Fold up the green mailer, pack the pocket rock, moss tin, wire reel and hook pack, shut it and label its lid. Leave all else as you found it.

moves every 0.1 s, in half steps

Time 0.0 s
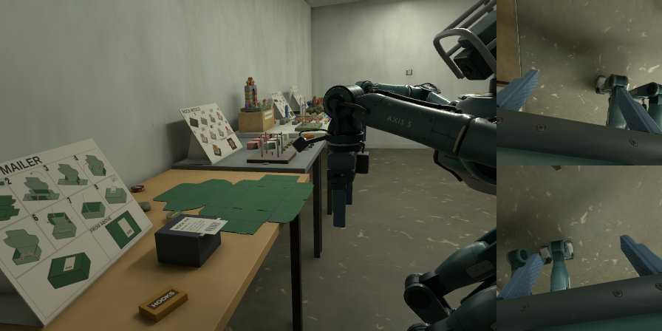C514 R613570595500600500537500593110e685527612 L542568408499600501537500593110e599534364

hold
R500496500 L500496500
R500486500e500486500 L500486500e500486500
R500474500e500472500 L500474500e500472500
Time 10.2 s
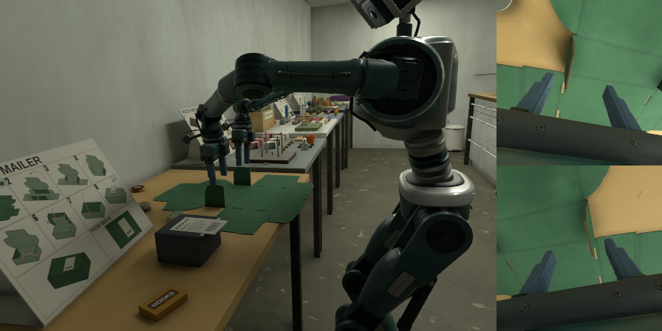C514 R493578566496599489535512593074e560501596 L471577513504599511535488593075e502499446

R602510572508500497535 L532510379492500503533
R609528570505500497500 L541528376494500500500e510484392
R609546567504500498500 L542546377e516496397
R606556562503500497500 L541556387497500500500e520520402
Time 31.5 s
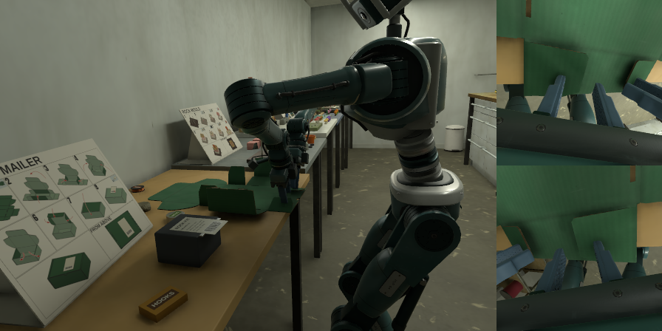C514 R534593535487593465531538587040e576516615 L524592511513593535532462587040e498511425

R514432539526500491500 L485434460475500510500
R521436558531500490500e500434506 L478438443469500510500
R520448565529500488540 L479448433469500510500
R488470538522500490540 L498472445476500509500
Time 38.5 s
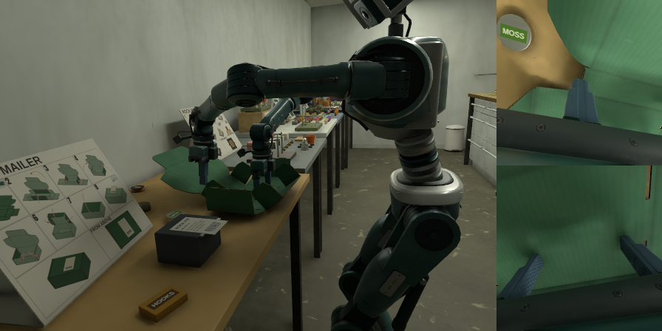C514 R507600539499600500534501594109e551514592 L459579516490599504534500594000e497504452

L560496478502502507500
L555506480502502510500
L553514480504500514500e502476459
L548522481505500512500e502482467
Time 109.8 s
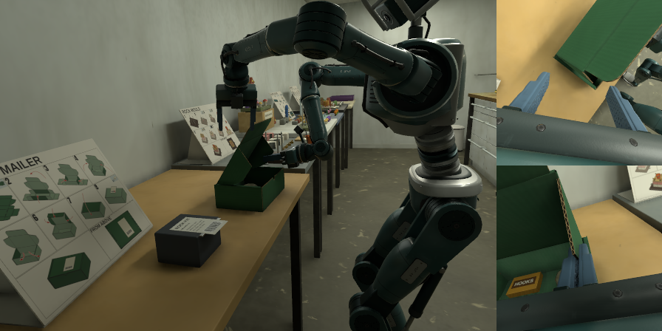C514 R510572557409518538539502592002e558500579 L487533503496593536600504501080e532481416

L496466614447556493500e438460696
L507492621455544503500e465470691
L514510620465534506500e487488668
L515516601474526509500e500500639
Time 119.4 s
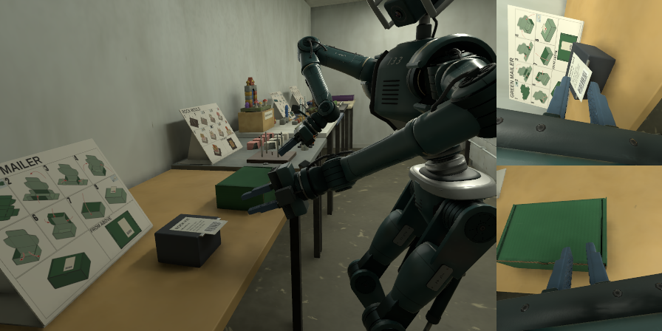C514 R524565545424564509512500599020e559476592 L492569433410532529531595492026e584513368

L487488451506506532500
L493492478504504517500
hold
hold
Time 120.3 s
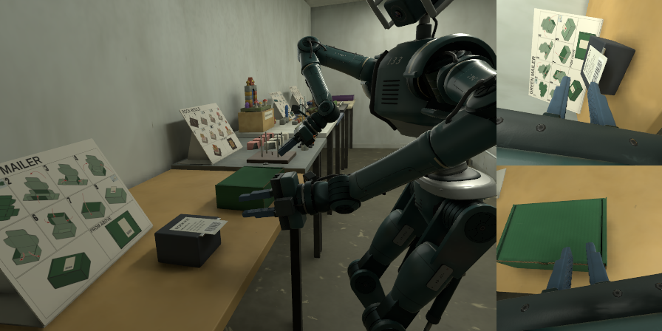C514 R524565545424564509513500599020e559476592 L491568427407518532517598494026e588515367

hold
hold
L485524502
L468548503
L458558505500502500500
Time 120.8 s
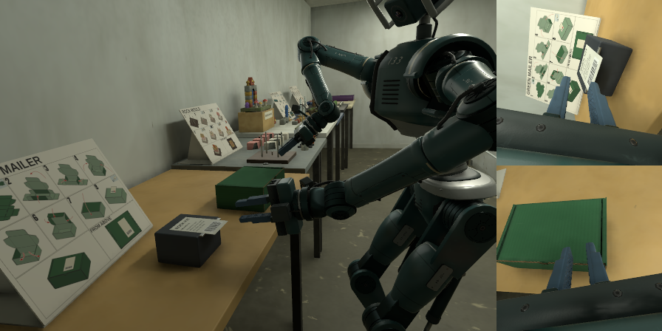C514 R524565545424564509513500599020e559476592 L488572427407518532517598494026e584518369

L454548507
L455530511
L458512514500500500474
L471502509
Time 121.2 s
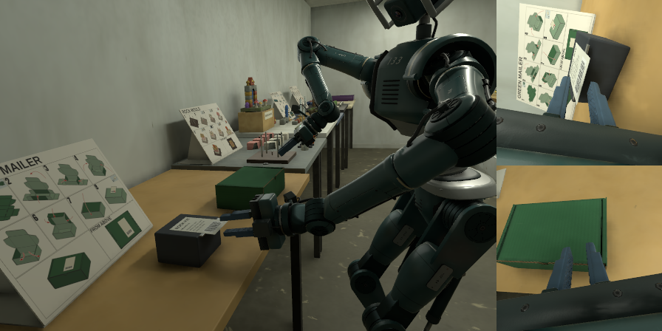C514 R524565545424564509513500599020e559476592 L478579430407517533516598495024e576524374

L487500502
L497500500
hold
hold
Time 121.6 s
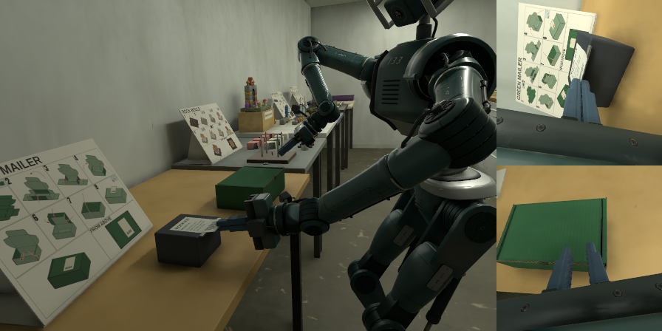C514 R524565545424564509513500599020e559476592 L477579430407517533516598494000e575524375

hold
hold
R495502530495510485500e531502549 L518492495
R491502564488522465500e568506595 L536482489
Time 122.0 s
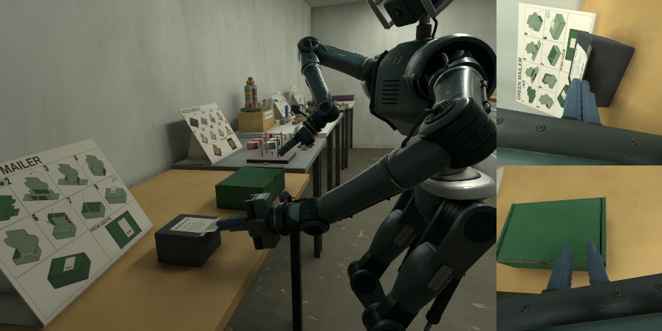C514 R524566547427567511515500599020e561476595 L477579430407517533516599494000e575524374

R489500594481534452500e594520620 L553468483
R486502603478538443500e592540608 L549448484
R484504609475540441500e579554586 L546426490
R488504601477536442500e552558556 L543410509
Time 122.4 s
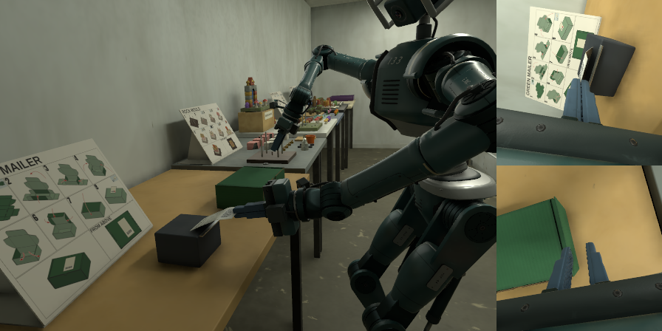C514 R520566568461591514542504591020e579483617 L488568427407518533517598494000e586516368

R492500584481530452500e526550531 L536426556
R495502560485522463500e511530515 L527458602
R496502531492512479500e502512504 L521482631
R498502511 L519492635e406530542
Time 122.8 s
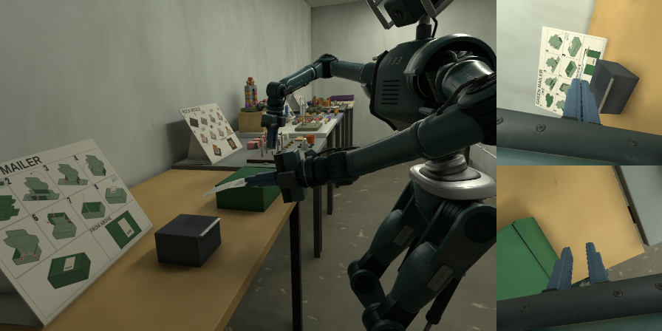C514 R519566581488599507557501582020e583491621 L494558444407518533517598494000e583516369

L522492637
R500500500 L521492633
L521494633500502500500
L521492636e403542601
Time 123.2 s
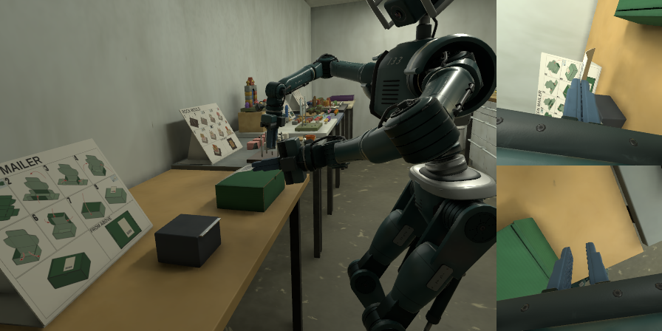C514 R519566582489599508557500582020e583491621 L499556473407517533516598494000e562525384

L521492636e408538616
L519492635499500501500e421538625
L521496633e438540630
L521500636e453540637
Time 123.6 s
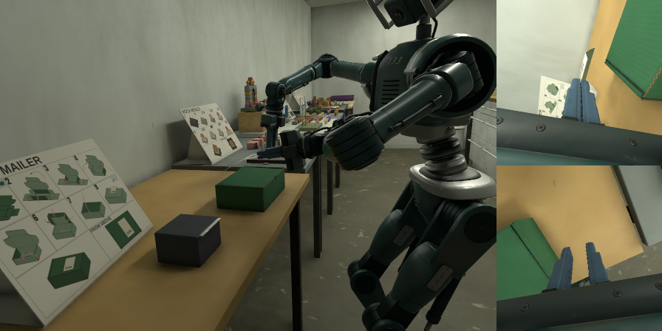C514 R519566582489599508557500582020e582491621 L503555502407517533516599494000e545533410

L521504633500502500500e468534635
L521506631e481526633
L518506612
L514504584
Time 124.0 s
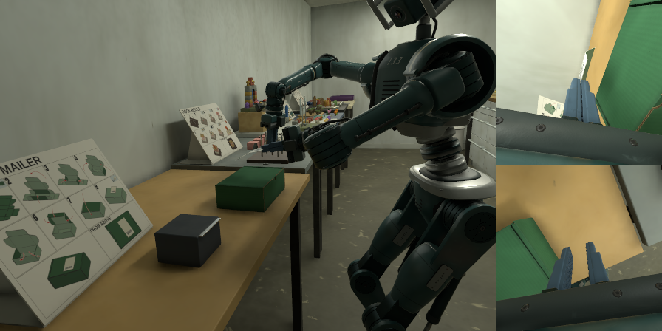C514 R519566582489599508557500582020e582491621 L507556528407517533516598494000e541539437

L508502545
hold
L500500500
hold
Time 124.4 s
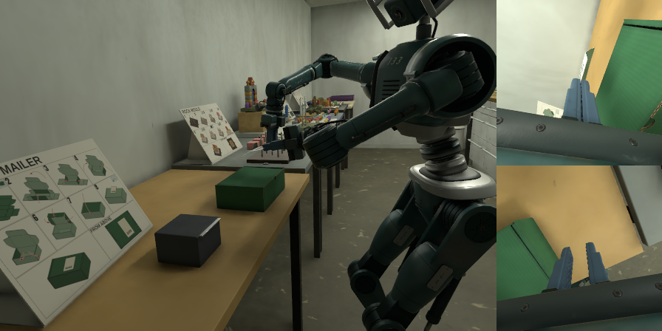C514 R519566582489599508557500582020e582491621 L508556534407517534516598494000e541541443

hold
hold
L499500499
hold
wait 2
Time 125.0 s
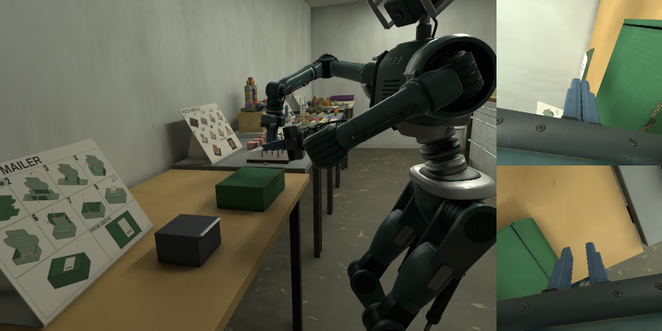C514 R519566582489599508557500582020e583491621 L508556534408517534516598494000e541540443

L500518500
R497500495500500500516 L499536501
R481502470499496499500 L499546501
R463504443500490497500 L497546500e509514502
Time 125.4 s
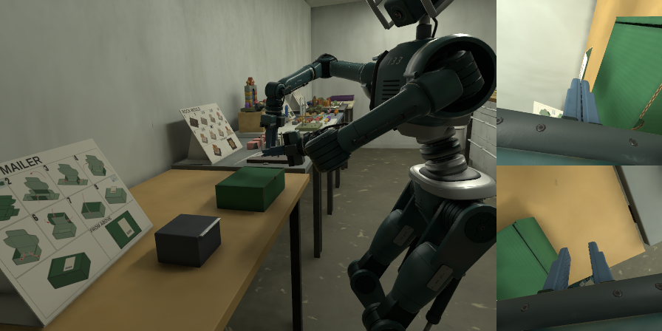C514 R517566579489599507556500583031e580490620 L508562534407517534516598494000e543543443

R444506416498486496500 L499544499e506510502
R434508399498482496500 L501540499
R430508392498480496500 L507536498
R431508391497482497500 L510534498
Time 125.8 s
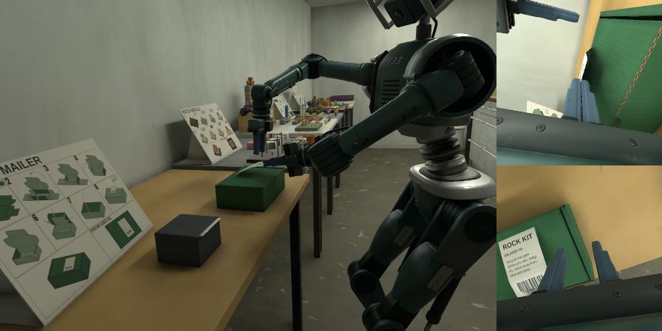C514 R504568560491599505546499589036e563491605 L508571534407517534516598494000e544546443

R434516396497482497500 L508528497
R440528404497484497500 L507522498
R459546434497488497500 L504516498
R481558467 L503510500
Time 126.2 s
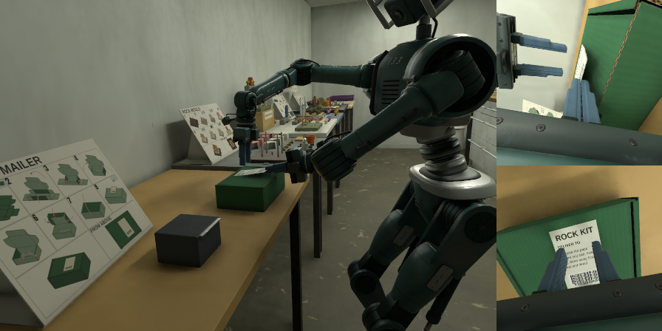C514 R492573540494600502536500593036e550497586 L510576533407517534516598494000e546549443

R495548493e489520482 L500504500
R499530499
R499516501
R499514501
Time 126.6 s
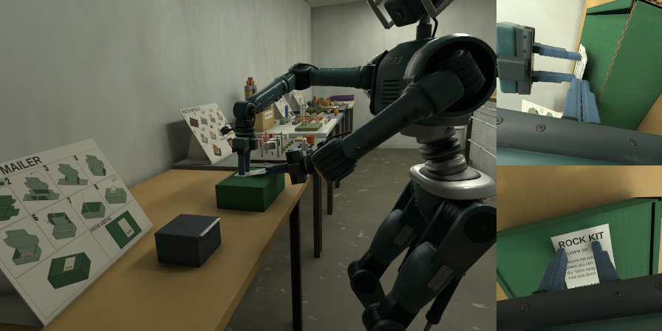C514 R492580539493600502535501594036e549500584 L510576534408517534516598494000e546549443

R500514503
hold
hold
L500500500500500500510
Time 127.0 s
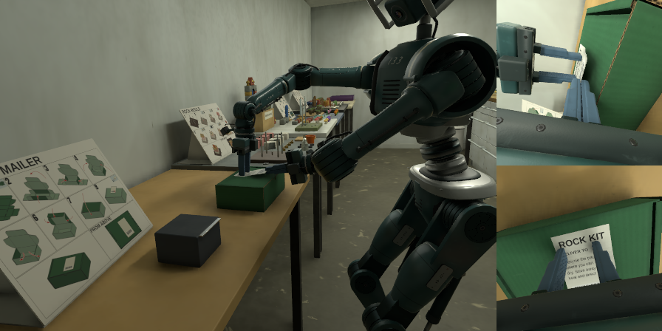C514 R492580539494600502535500594036e549500584 L510576534408517534516598494000e546549443

hold
hold
hold
L514498494
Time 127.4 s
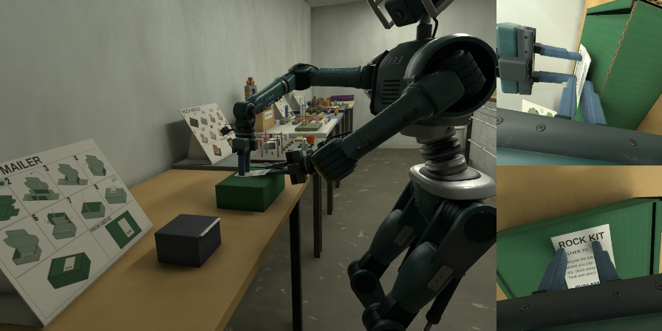C514 R492580539494600502535500594036e549500584 L510576533408517534516599494010e546549443

L537494485
R500504503 L555482480
R501490501 L562460478e498498490
R518478495 L558444479e494490495
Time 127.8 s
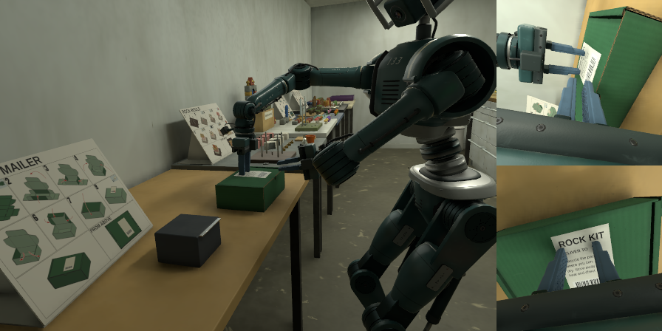C514 R492579539494600502535500594036e549500584 L521570529408517534516598494010e547550441

R544474486 L550438480e491488498
R550488483 L533450487
R533510489 L514476494
R514526496
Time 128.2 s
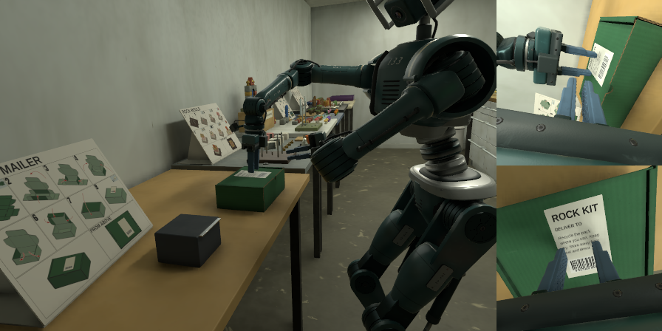C514 R500578536493600502535500594036e551496588 L527562527408517534516598494010e545548441

R507532498
R501524499
hold
R500504500
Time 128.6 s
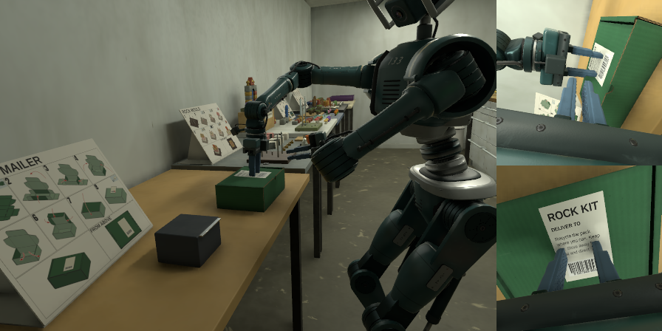C514 R501580536493600502535500594036e550498587 L527562527408517534516599494010e545548441

R501488499
R518476492
R541472483
R550490483
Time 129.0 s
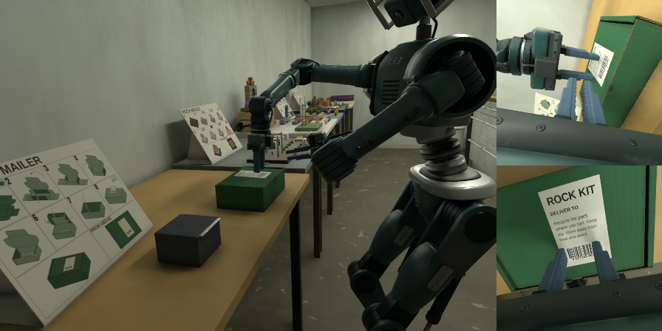C514 R506576534493600502535501594036e551495589 L527562527408517534516599494010e545548441

R533510489
R515526495
R505532497
R501524499
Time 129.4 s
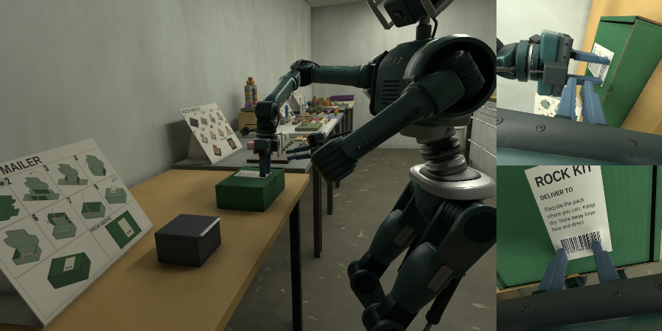C514 R509581533493600502535500594036e551497589 L527562527408517534516599494010e545548441

R499512501
hold
hold
hold
R505476507501500501500 L491496476500500500540
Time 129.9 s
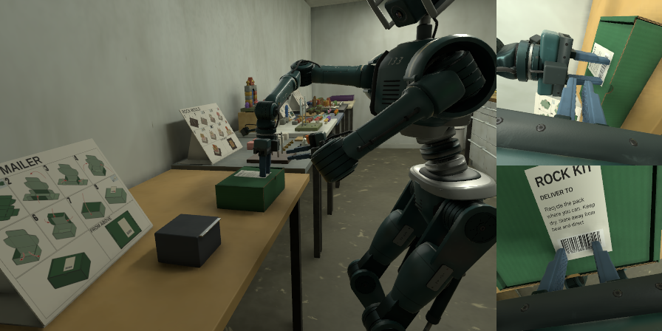C514 R510581533494600502535500594036e551497589 L527562527408517534516599494010e545548441

R512442519501502501534e517460520 L484490449500500500540
R533428550502506504500e542448556 L477486423500500500540
R559442584503510505500e565456584 L476484415500500500538
R574458606502512507500e585470600 L478488425
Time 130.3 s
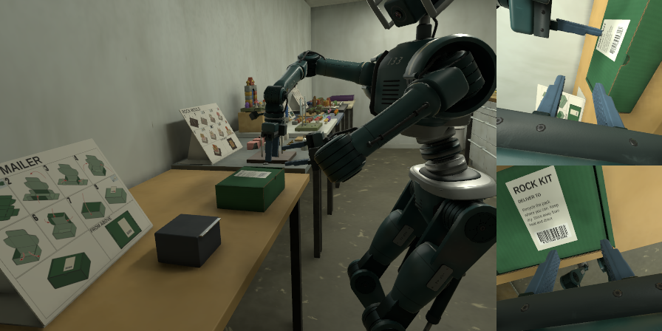C514 R518568546490599504540500592063e560488600 L523559511408517534516598494045e544543425

R575464609502514507500 L484490446
R575466609505514507500 L491494471
R574466606506512505500 L496498489
R563472588504510504500
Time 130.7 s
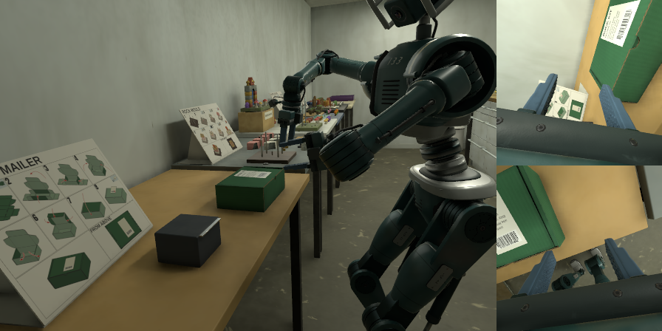C514 R534561567486599507548500588070e582487620 L521558505408517534516599494060e545540417

R548480567503508503500
R525490535
R509496514
R500500503
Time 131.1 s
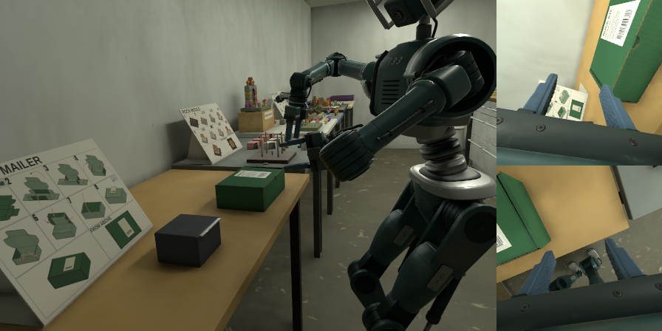C514 R539558574485598509550500586070e593490626 L521558505408517534516599494060e545540417

R499500501500502500500
hold
hold
hold
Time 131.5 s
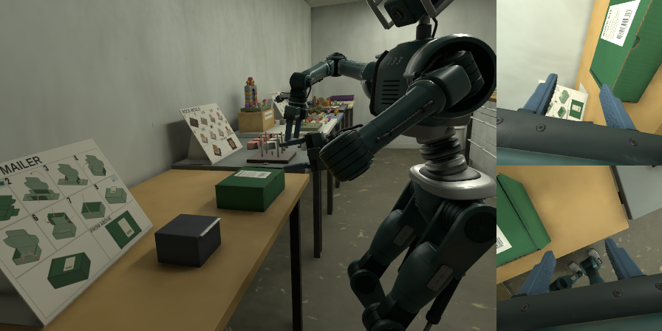C514 R538558574485598509551500586070e594490626 L521558505408517534516599494060e545540417

hold
hold
hold
hold
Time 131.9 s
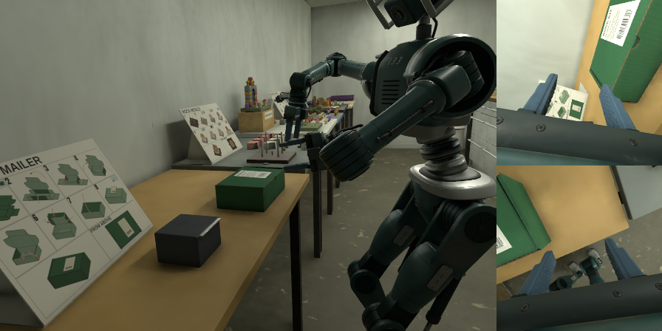C514 R538558574485598509551500586070e593490626 L521558505408517534516599494060e545540417

hold
hold
hold
hold
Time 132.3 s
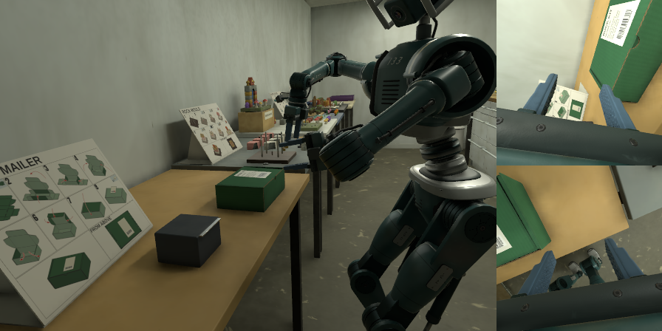C514 R538558574485598509551500586070e593490626 L521558505408517534516599494060e545540417

done
